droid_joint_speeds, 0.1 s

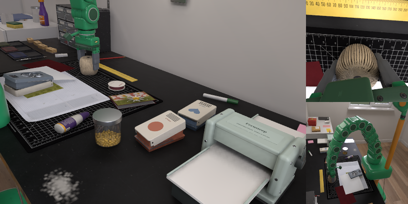R joints -15 12 -1 30 4 8 -3, 544 132 40, 0 0 -100, 26 -97 0, 72. Camera 25 -789 375, 64 63 -44, 72 -69 5

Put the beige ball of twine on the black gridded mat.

[0.01, 0.00, 0.01, -0.01, -0.01, 0.02, -0.02, 0.07]
